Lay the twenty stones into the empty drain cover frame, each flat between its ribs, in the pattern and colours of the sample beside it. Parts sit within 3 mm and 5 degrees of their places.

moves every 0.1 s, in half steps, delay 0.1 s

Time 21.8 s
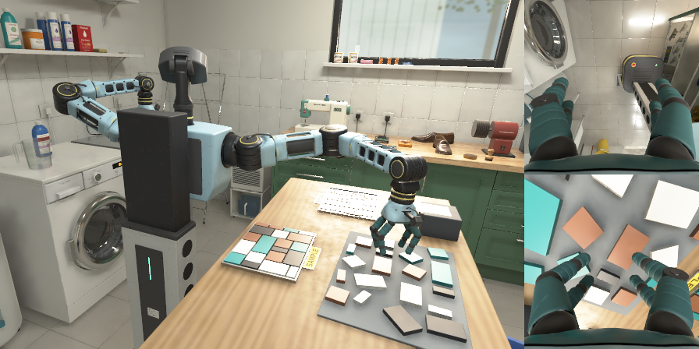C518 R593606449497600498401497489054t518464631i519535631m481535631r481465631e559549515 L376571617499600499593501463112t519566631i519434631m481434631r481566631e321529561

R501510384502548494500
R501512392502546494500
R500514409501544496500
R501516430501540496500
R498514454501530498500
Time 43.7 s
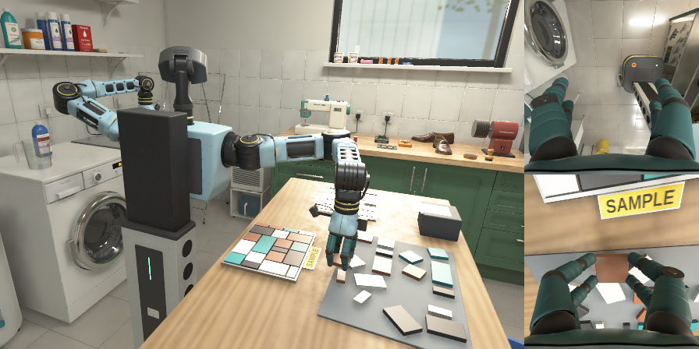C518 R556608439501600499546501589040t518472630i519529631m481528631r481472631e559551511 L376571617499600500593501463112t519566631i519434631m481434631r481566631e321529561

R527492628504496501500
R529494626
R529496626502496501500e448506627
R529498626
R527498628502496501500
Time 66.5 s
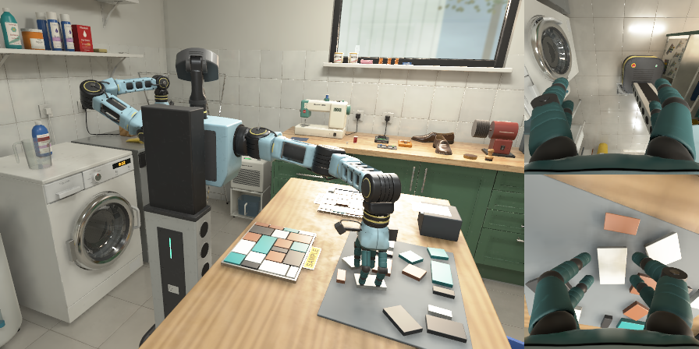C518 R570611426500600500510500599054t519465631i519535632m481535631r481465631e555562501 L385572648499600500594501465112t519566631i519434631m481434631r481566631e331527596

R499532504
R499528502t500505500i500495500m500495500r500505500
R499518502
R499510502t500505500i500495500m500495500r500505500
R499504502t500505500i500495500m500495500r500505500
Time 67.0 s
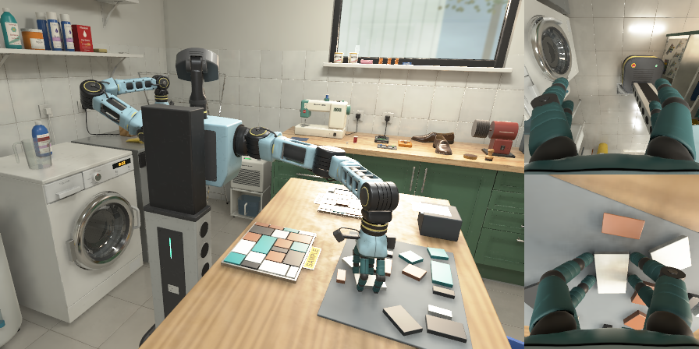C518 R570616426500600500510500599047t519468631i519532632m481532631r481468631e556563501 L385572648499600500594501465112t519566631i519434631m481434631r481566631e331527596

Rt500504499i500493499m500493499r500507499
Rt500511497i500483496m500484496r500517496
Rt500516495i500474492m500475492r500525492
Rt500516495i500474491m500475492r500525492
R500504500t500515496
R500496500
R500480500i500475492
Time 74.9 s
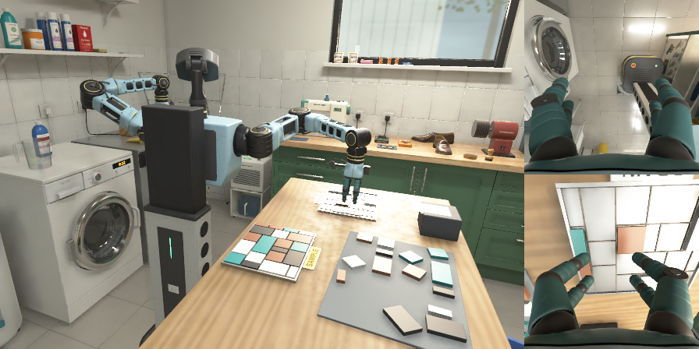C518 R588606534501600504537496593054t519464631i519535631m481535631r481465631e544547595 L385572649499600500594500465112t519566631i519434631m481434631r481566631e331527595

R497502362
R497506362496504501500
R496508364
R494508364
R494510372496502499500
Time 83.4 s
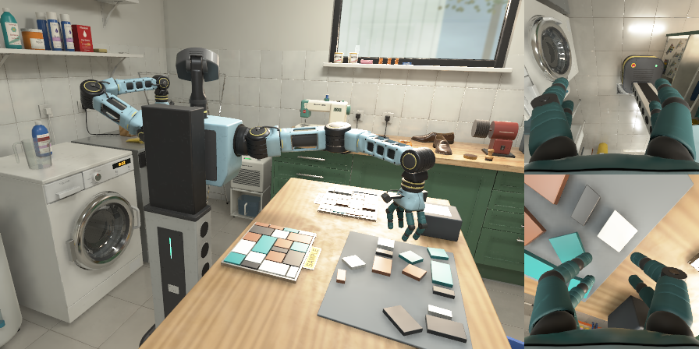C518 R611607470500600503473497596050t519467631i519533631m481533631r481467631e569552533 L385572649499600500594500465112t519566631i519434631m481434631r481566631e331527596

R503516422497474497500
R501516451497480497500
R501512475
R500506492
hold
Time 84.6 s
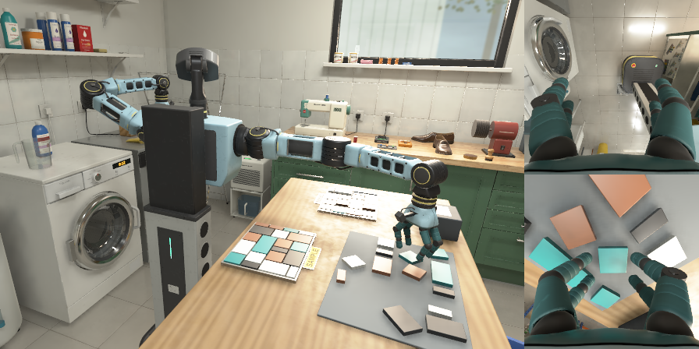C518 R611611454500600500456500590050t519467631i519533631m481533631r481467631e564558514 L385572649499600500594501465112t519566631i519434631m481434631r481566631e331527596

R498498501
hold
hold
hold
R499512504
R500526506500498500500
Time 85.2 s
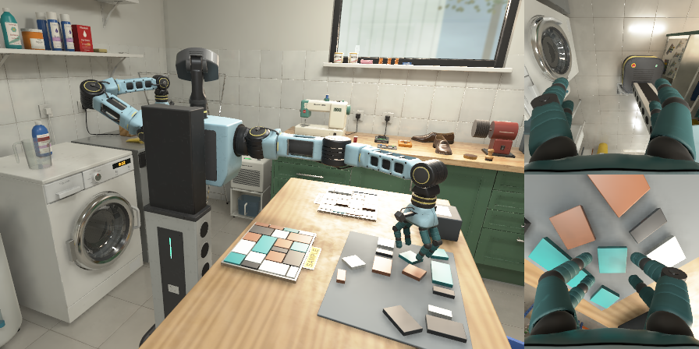C518 R611611455500600500456500590050t519467631i519533631m481533631r481467631e564558515 L385572649499600500594501465112t519566631i519434631m481434631r481566631e331527596

R501532504
R501528502t500505500i500495500m500495500r500505500
R499518502
R498510501t500505500i500495500r500505500
Rt500503499i500496499m500497499r500504499
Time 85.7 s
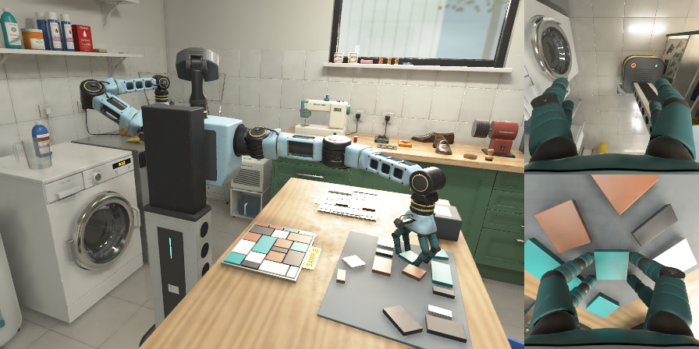C518 R611616455500600500455500589045t519470631i519531631m481530631r481469631e564558515 L385572649499600500594501465112t519566631i519434631m481434631r481566631e331527596

Rt500509498i500487497m500488497r500513497
Rt500515496i500478494m500479494r500522494
Rt500517495i500475492m500476493r500525492
Rr500524493
Rt500515496
R501494498
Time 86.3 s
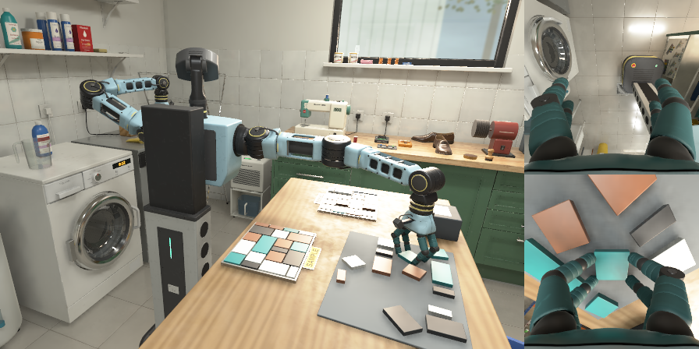C518 R611617456500600500455500590040t519473630i519529630m481528630r481472630e564558516 L385572649499600500594501465112t519566631i519434631m481434631r481566631e331527596

R501478498
R501466511500496500500
R501460534500488500500
R502462567500482500500
R504468599500478500500e528464609
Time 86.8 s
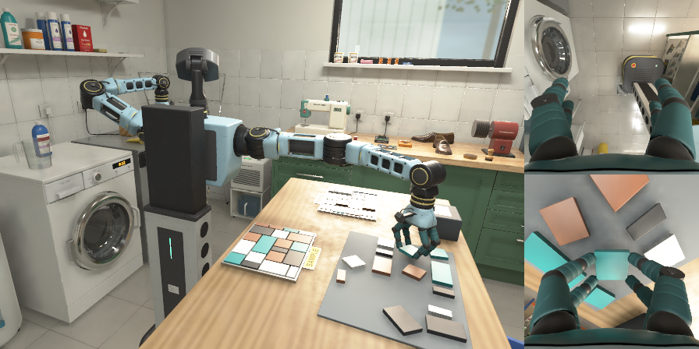C518 R612612458500600500452500588040t519473630i519529630m481528630r481472630e565557518 L385572648499600500594501465112t519566631i519434631m481434631r481566631e331527596

R506474622500476500500
R506482636499476502500
R504486642501476502500
R504488642501476502500
R504490642501476502500
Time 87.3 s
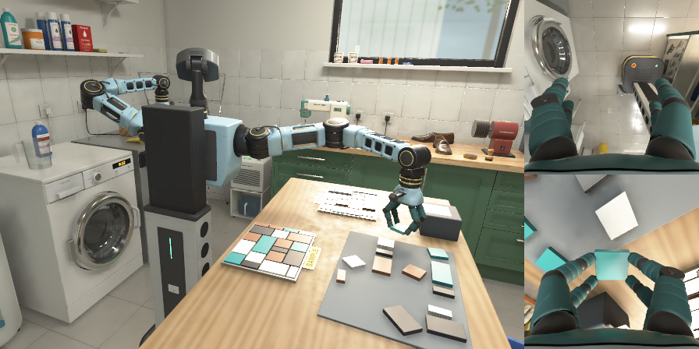C518 R614607484501600500438501579040t519473630i519529630m481528630r481472630e569549544 L385572649499600500594501465112t519566631i519434631m481434631r481566631e331527596

R507492641501474502500
R506494643501474502500
R506496643501476502500
R506498643499476502500
R507500641500476500500
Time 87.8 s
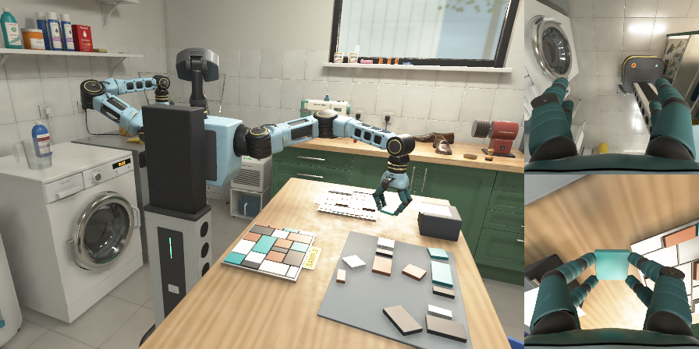C518 R615606511500600500426501567040t519473630i519529630m481528630r481472630e564545568 L385572649499600500594501465112t519566631i519434631m481434631r481566631e331527596

R507504641502476501500
R507506639502476501500
R507508641502476501500
R507510641502476501500
R506512635502476501500
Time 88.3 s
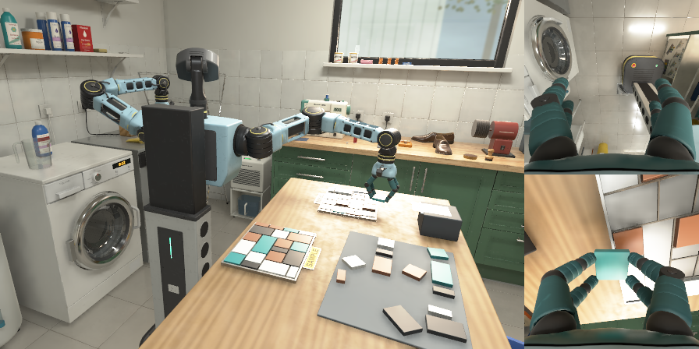C518 R617608544501600499415501552040t519473630i519529630m481528630r481472630e554545584 L385572649499600500594501465112t519566631i519434631m481434631r481566631e331527596

R505516626502476501500
R504518605502476501500
R504520582502480501500
R502518552502484501500
R501514527
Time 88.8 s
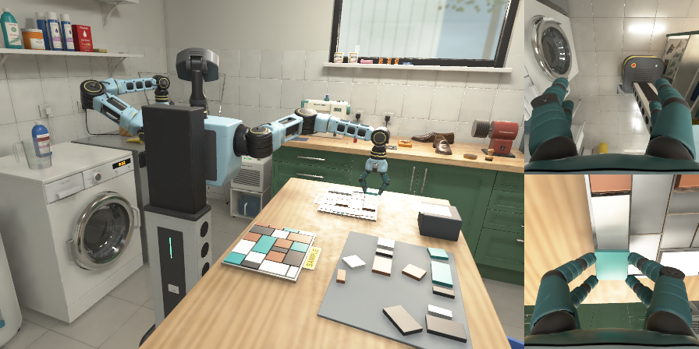C518 R619611568500600500407500537040t519473630i519529630m481528630r481472630e547547593 L385572649499600500594501465112t519566631i519434631m481434631r481566631e331527595

R500508508
hold
hold
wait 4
R499498496
hold
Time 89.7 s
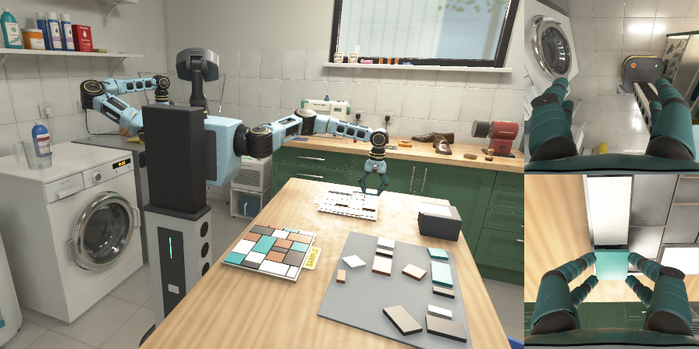C518 R619613570500600500406500535040t519473630i519529630m481528630r481472630e547548593 L385572649499600500594501465112t519566631i519434631m481434631r481566631e331527595

hold
hold
R501502498
R501504498
R501508498
R501510498t500511498i500481495m500482495r500518495
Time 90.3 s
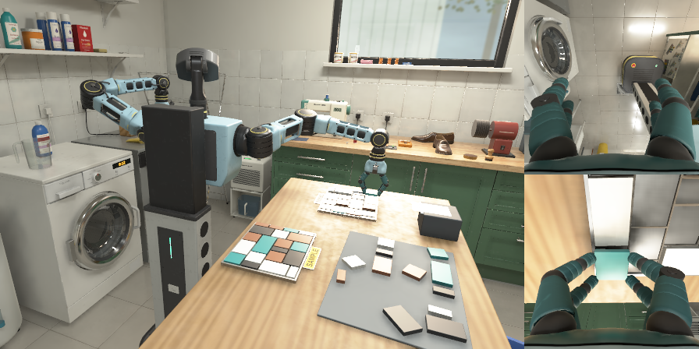C518 R619614570500600500406500535040t519473630i519529630m481528630r481472630e547548593 L385572649499600500594501465112t519566631i519434631m481434631r481566631e331527595

R499508498t500504499i500493499m500494499r500506499
R499506498t500499500i500501500m500501500r500499500
Rt500497500i500503500m500503500r500497500
Rt500495500i500505500m500505500r500495500
R498496499
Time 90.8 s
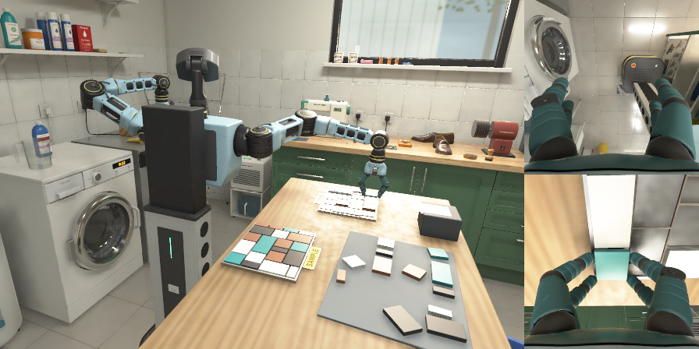C518 R619615570500600500406500535045t519470630i519531631m481531630r481470631e547549593 L385572649499600500594501465112t519566631i519434631m481434631r481566631e331527595

Ri500502500
Rt500498500i500501500r500498500
Ri500501500
hold
Rt500499501m500501501
Rr500499501
hold
R499490498
R499476498
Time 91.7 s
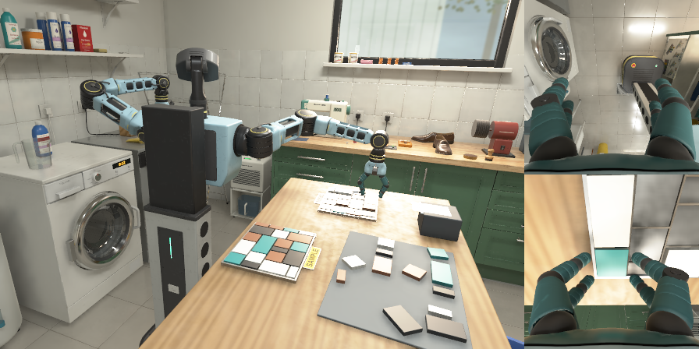C518 R619615570500600500406500535053t519465631i519534631m481535631r481465631e547549593 L385572649499600500594501465112t519566631i519434631m481434631r481566631e331527595

R495468488500498500500t500512500i500489501m500488500r500512500
R486470469t500504499i500494500m500494499r500507499
R474476443t500504499i500496500r500504499
R463480417t500505500i500495500m500494500r500506500
R454484396t500504500i500494499m500494499r500506499
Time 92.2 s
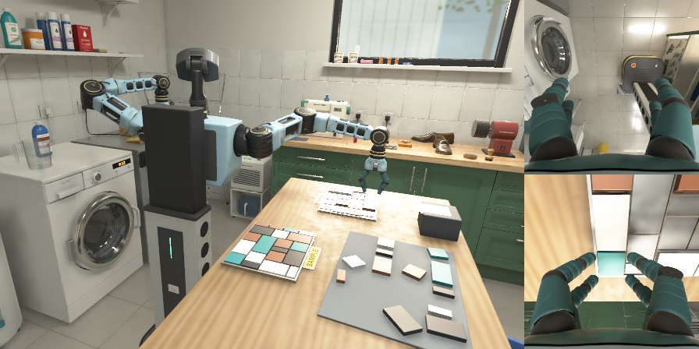C518 R617610566500600500406500534041t519471631i519528631m481528631r481472631e546546593 L385572649499600500594501465112t519566631i519434631m481434631r481566631e331527595

R447488384498498499500t500510498i500485496m500485496r500515496
R444490379t500502500i500497500m500497500r500503500
R442492378498498501500t500507499i500490498m500490498r500510498
R444492379t500498501i500504502m500505502r500495502
R445494377
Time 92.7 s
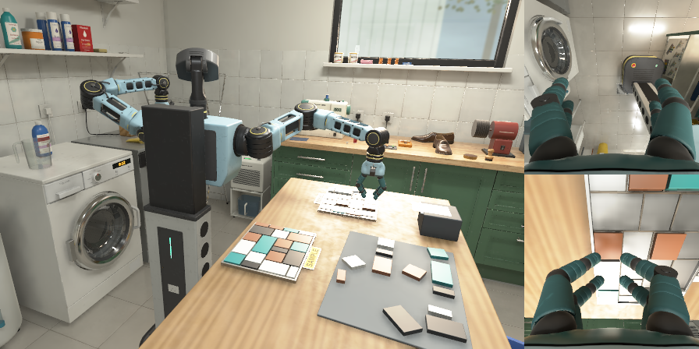C518 R607607543501600500406501533024t519479630i519519630m481519630r481481630e548542590 L385572649499600500594501465112t519566631i519434631m481434631r481566631e331527595

R445494377499498502500
R443496376m500503501
R442498378e540500445
R444498379i500501500
R444498379
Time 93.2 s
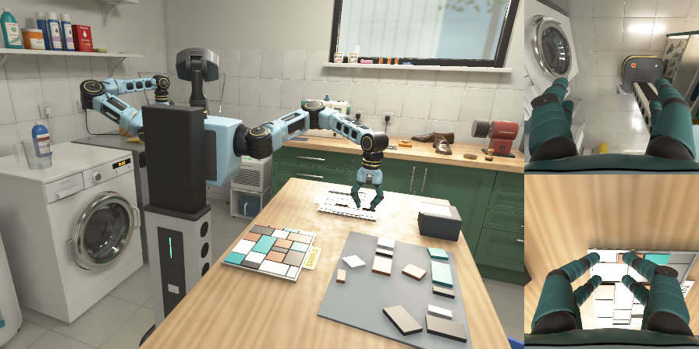C518 R596606520500600501405500532029t519477631i519522631m481523631r481477631e555539580 L385572649499600500594501465112t519566631i519434631m481434631r481566631e331527596

R444498379498498499500
R443500376
R445500377
R445502377
R444502379
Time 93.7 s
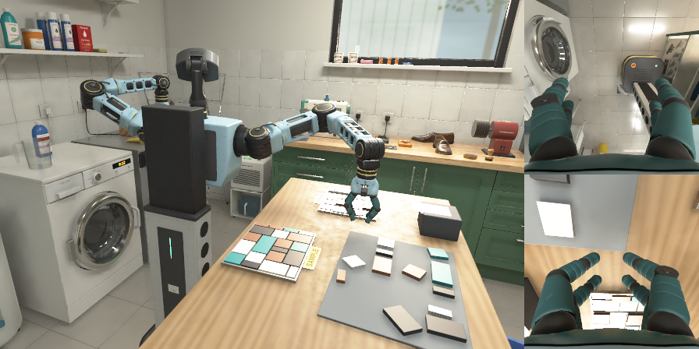C518 R583606492500600501405500531030t519477631i519523631m481523631r481477631e563539564 L385572649499600500594500465112t519566631i519434631m481434631r481566631e331527596

R442504378498498499500
R444504379
R444504379
R444504379
R444506379498498499500
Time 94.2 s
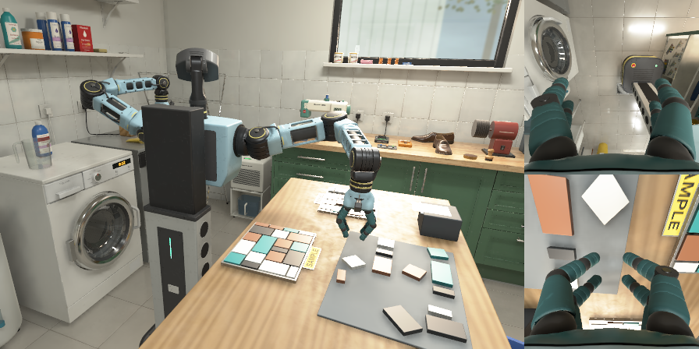C518 R572607466500600501405500530030t519477631i519523631m481523631r481477631e568543541 L385572649499600500594500465112t519566631i519434631m481434631r481566631e331527596

R444508379
R445508383
R449510391
R457510407498498499500
R468512429
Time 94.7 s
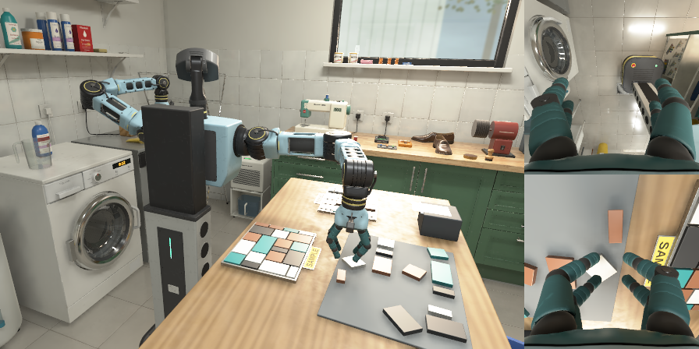C518 R561608443500600501404499529030t519477631i519523631m481523631r481477631e565556517 L385572649499600500594500465112t519566631i519434631m481434631r481566631e331527596

R479512455
R490508476
hold
hold
hold
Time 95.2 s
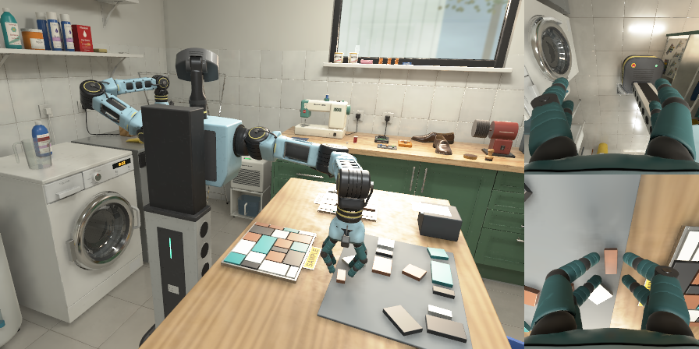C518 R556611431500600500404499528030t519477631i519523631m481523631r481477631e560563507 L385572648499600500594501465112t519566631i519434631m481434631r481566631e331527596

hold
hold
R499500502
R501500504
hold
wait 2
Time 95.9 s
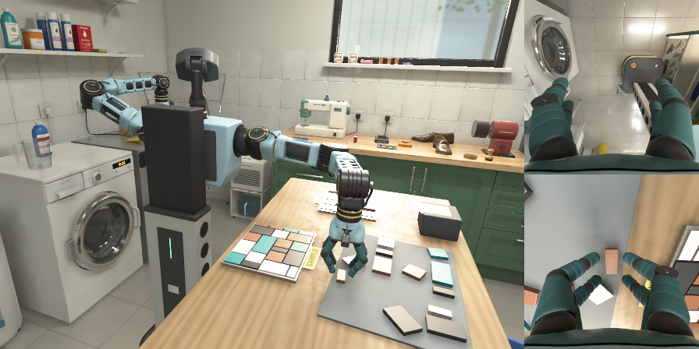C518 R556611431500600500404500529030t519477631i519523631m481523631r481477631e560562507 L385572648499600500594501465112t519566631i519434631m481434631r481566631e331527596

hold
R499514502
R501528502
R501534502
R502528501t500504500i500495500m500495500r500505500
R499520502
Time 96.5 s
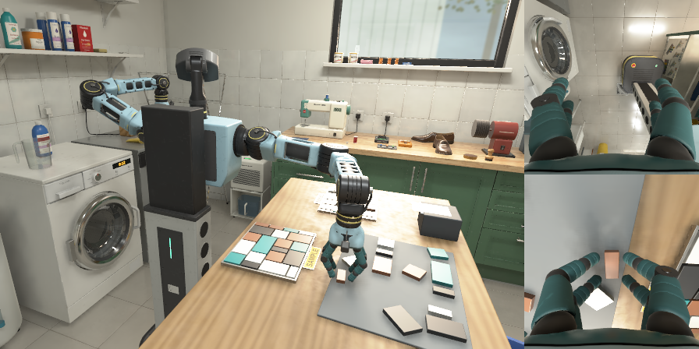C518 R556614431500600500404500529030t519477631i519523631m481523631r481477631e560563508 L385572648499600500594501465112t519566631i519434631m481434631r481566631e331527596

Rt500504500m500495500r500505500
R498506501t500504500i500495500m500499500r500505500
R500506500t500504500i500496500
Rt500502500i500499500m500499499r500502500
Rt500504498i500491497m500490497r500508497
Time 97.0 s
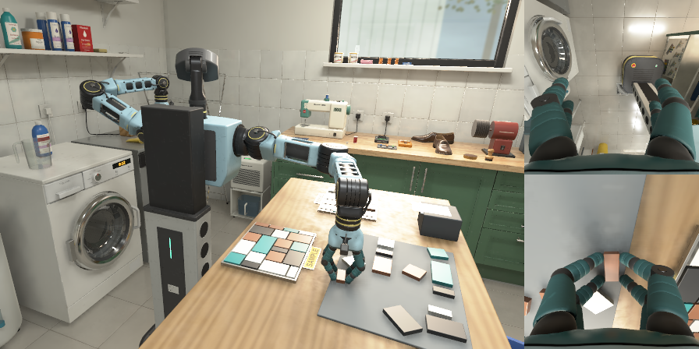C518 R556616432500600500404500529019t519483631i519518631m481519631r481482631e560563508 L384572649499600500594500465112t519566631i519434631m481434631r481566631e331527596

Rt500510496i500482493m500481493r500516494
Rt500514494i500476489m500475489r500522490
R502496499r500519491
R502480499
R508466508500508500500
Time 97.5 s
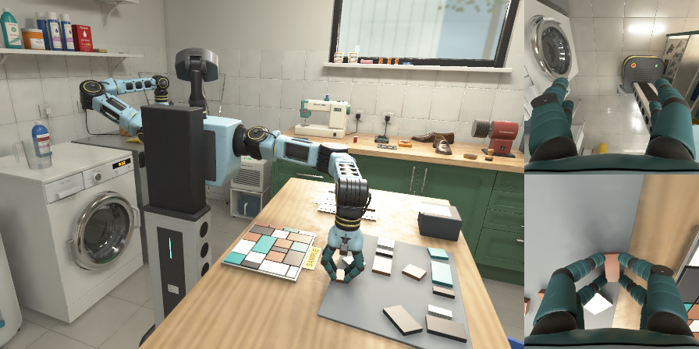C518 R556616432500600500404500529015t519485630i519516630m481517630r481486630e560563508 L384572649499600500594500465112t519566631i519434631m481434631r481566631e331527596

R512462524500522500500
R520466547500536500500r500519491
R531472569500544500500
R541476584500548500500
R547480594500548500500
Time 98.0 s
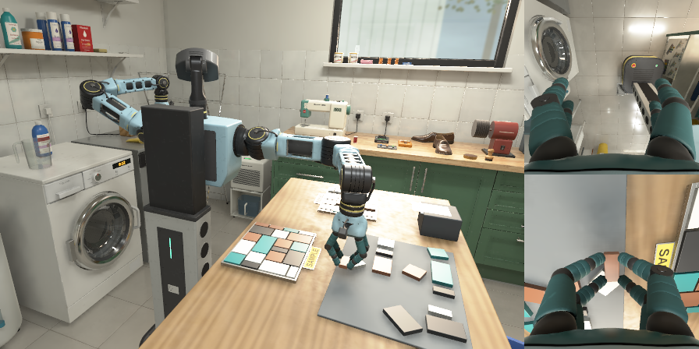C518 R560610439500600499412500547015t519484630i519516630m481517630r481485630e564558514 L385572648499600500594501465112t519566631i519434631m481434631r481566631e331527596

R548484596502548501500
R548488598502548501500
R548490598502548501500
R548492598502548501500
R550492599502546501500e498474591
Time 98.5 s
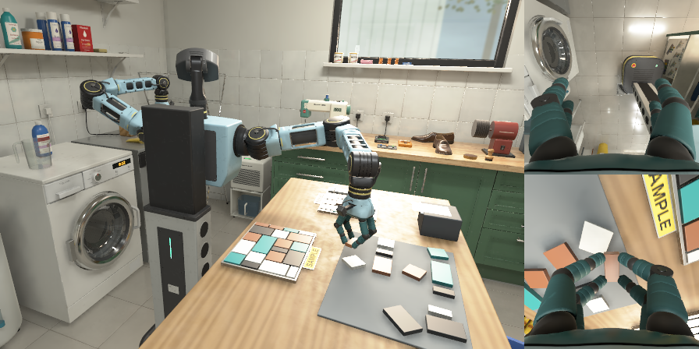C518 R570607460501600499434501575015t519484630i519516630m481517630r481485630e568546534 L385572649499600500594501465112t519566631i519434631m481434631r481566631e331527596

R550496599502546501500
R550498599502548501500
R548500598502548501500
R548500598502548501500
R548502598502548501500
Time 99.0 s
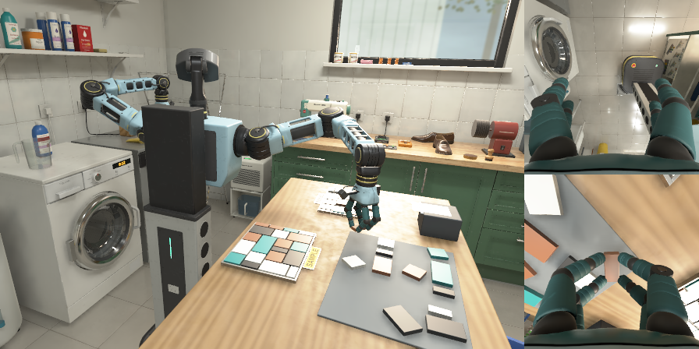C518 R581606480501600499464501593015t519484630i519516630m481517630r481485630e567541553 L385572649499600500594501465112t519566631i519434631m481434631r481566631e331528596

R548504598502548501500
R546506596502546501500
R546508596502546501500
R546512596502546501500
R545514591502548501500
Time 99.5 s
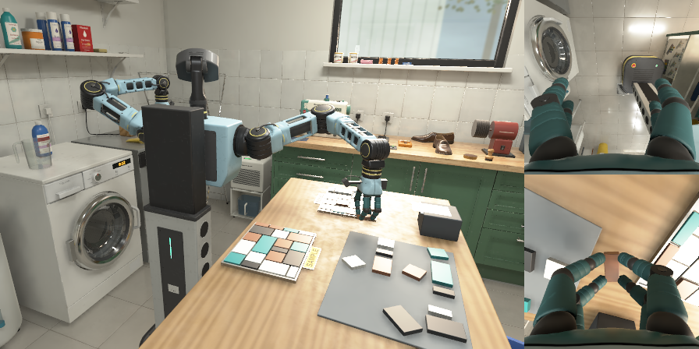C518 R591608501500600499497501600015t519484630i519516630m481517630r481485630e562541569 L385572649499600500594501465112t519566631i519434631m481434631r481566631e331528596

R543516586502548499500
R536518572501546498500
R528520556501540498500
R519518536500530500500
R509514519
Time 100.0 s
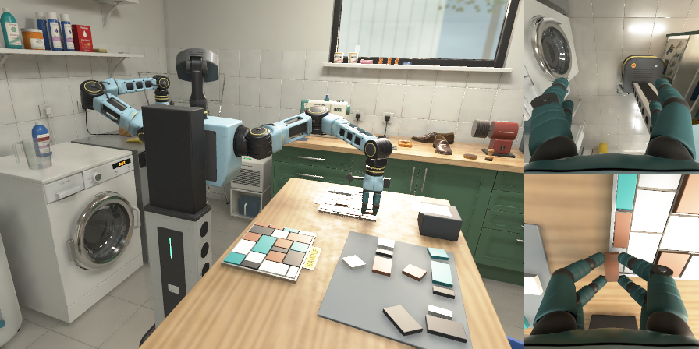C518 R599612517500600499530501595015t519484630i519516630m481517630r481485630e557544579 L385572649499600500594501465112t519566631i519434631m481434631r481566631e331528596

hold
R500502500502502499500
R499500498
hold
hold
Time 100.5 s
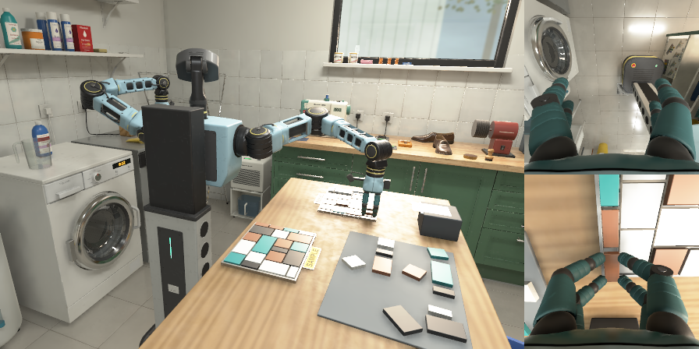C518 R600613519500600500535500594015t519484630i519516630m481517630r481485630e557545580 L385572649499600500594501465112t519566631i519434631m481434631r481566631e331528596

hold
hold
R497500497
hold
hold
R499498498
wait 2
R499502498
R499504498500502500500
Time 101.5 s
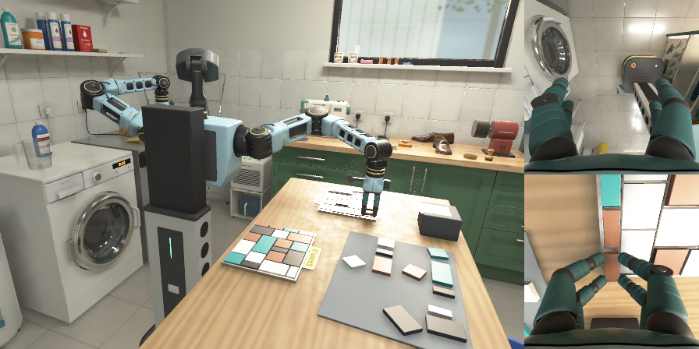C518 R600613519500600500535500594015t519484630i519516630m481517630r481485630e557545580 L385572649499600500594501465112t519566631i519434631m481434631r481566631e331528596

R499506498
R499508498t500509496i500482492m500483493r500514494
R499508498t500503499i500494498m500494498r500505498
R499506498t500499500i500501500m500501500r500499500
Rt500497500i500503500m500503500r500497500
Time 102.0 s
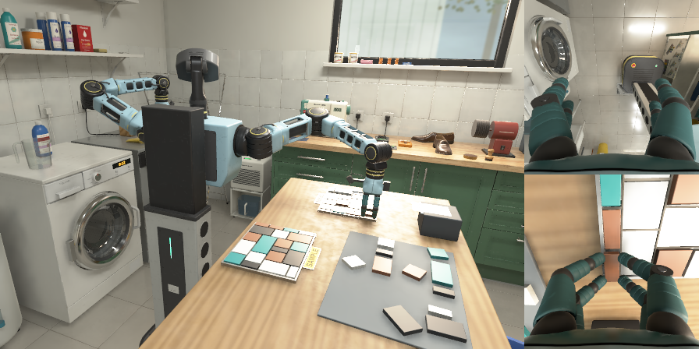C518 R600614519500600500536500593015t519484630i519516630m481517630r481485630e557545580 L385572649499600500594501465112t519566631i519434631m481434631r481566631e331528596

R500500500t500497500i500504500m500504500r500497500
R500498500
R500496500r500498500
Rt500498500i500502500r500497500
Rt500498501m500501501r500497501
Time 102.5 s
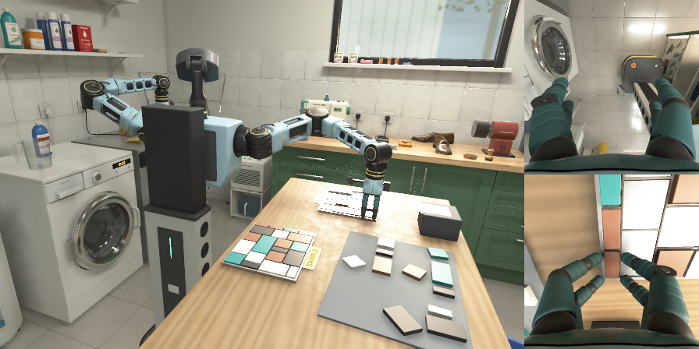C518 R600615519500600500536500593023t519480630i519520631m481521631r481481630e557545580 L385572649499600500594501465112t519566631i519434631m481434631r481566631e331528596

Rt500498501
Ri500501501
Rm500501500r500499500
Rt500499500
R499492498
R499478498
R499462498t500489500i500512500m500512500r500488500
R498452499t500477500i500524500m500523500r500476500
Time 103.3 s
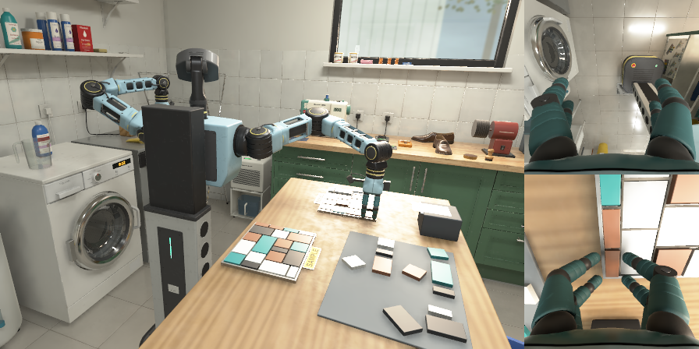C518 R600613519500600500536500593028t519477631i519522631m481523631r481478631e557545580 L385572649499600500594501465112t519566631i519434631m481434631r481566631e331528596

R498456499t500476500i500525500m500524500r500476500
R498472499
hold
Ri500503499
hold
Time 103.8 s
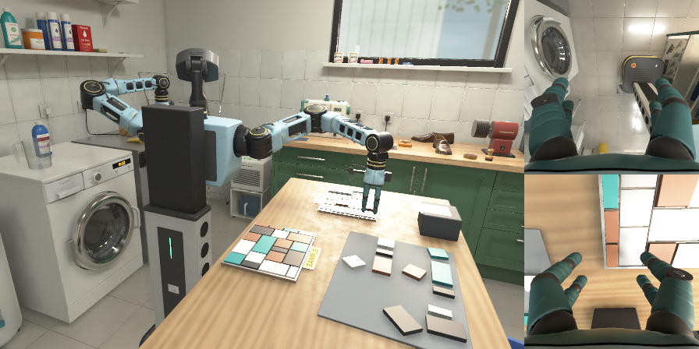C518 R600606519500600500536500593078t519452631i519547632m481547631r481454631e556543580 L385572649499600500594501465112t519566631i519434631m481434631r481566631e331528596

Rr500499500
B499500500
B493500500
B482500500
B469500500
B457500501
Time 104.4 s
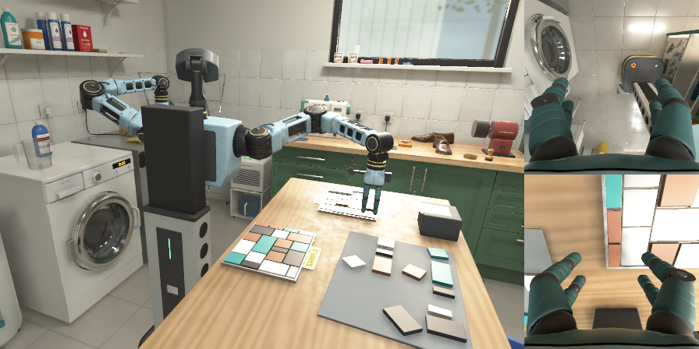C518 R600606517500600499536501593080t519452631i519548631m481548631r481452631e555543577 L384572647499600499594501465112t519566631i519434631m481434631r481566631e330528592

B447499501
B438498502
B434500500
B433500501
L493506502 B436500500
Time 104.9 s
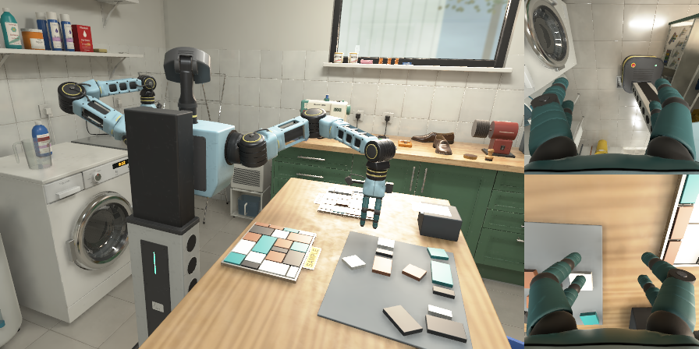C518 R590606489500600500535500593080t519452631i519548631m481548631r481452631e545541552 L374571619500600500594500465112t519566631i519434631m481434631r481566631e319530563

L501506504 B440499500
R501504502 B447499500
B455499501
B466500501
B478500500
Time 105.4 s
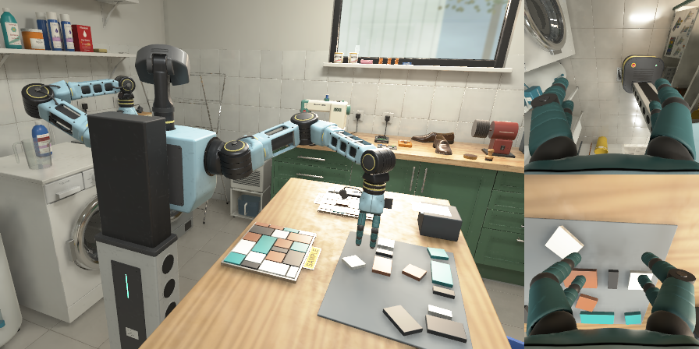C518 R580606462500600500535500594080t519452631i519548631m481548631r481452631e534541524 L364571591499600500594501465112t519566631i519434631m481434631r481566631e309530535

L487506501e514478518
hold
hold
hold
L498498493
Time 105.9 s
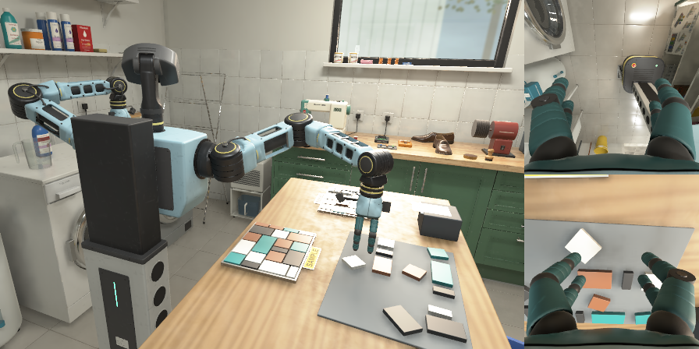C518 R577606457500600500535500594080t519452631i519548631m481548631r481452631e532542519 L360572586499600500594500465112t519566631i519434631m481434631r481566631e308528531

hold
L491500493
hold
hold
hold
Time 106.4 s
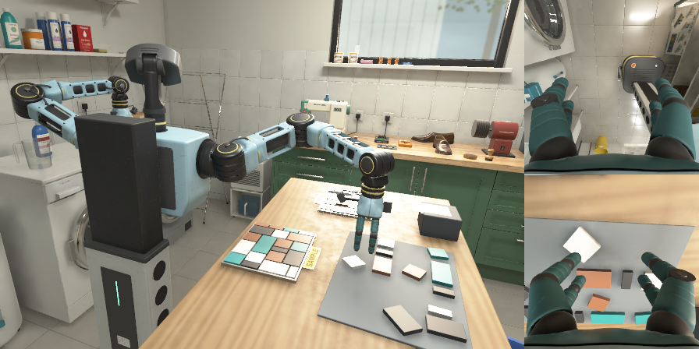C518 R577606457500600500535500594080t519452631i519548631m481548631r481452631e533542519 L362571586499600500594501465112t519566631i519434631m481434631r481566631e308528531

hold
R495500495500498500500
R496500476500490500500
R498500454500480500500
R501500421500472500500
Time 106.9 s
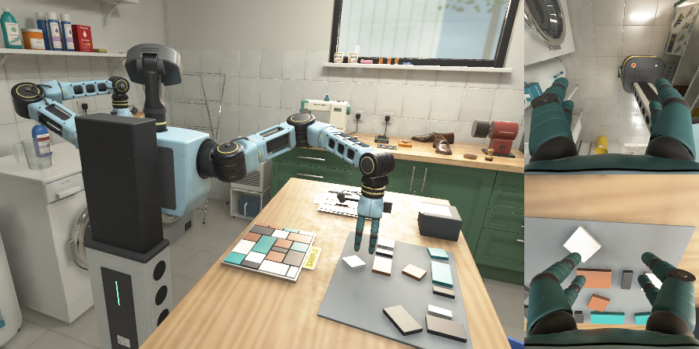C518 R578606456500600500534500594080t519452631i519548631m481548631r481452631e533542518 L362571587499600500594501465112t519566631i519434631m481434631r481566631e308528531

R502502397500468500500
R502500378501468498500
R501500369501468498500
R502498366499468498500
R500500365498468499500
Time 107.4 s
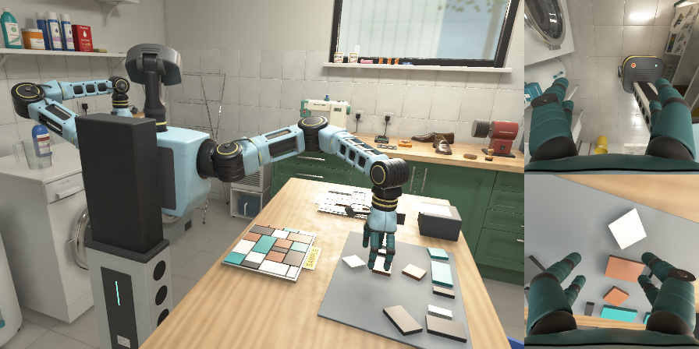C518 R579606436500600501512499599080t519452631i519548631m481548631r481452631e541542502 L362571586499600500594500465112t519566631i519434631m481434631r481566631e308528531

R502502364498468499500
R502506366498468499500
R502512372499468498500
R501516384499468498500
R498520408499470498500
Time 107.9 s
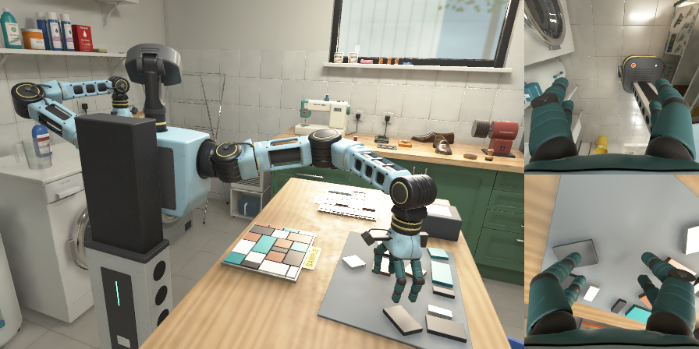C518 R580607408499600501489499599080t519452631i519548631m481548631r481452631e546547475 L362571586499600500594500465112t519566631i519434631m481434631r481566631e308528531

R498522433499474498500
R497518460
R497512481
hold
hold
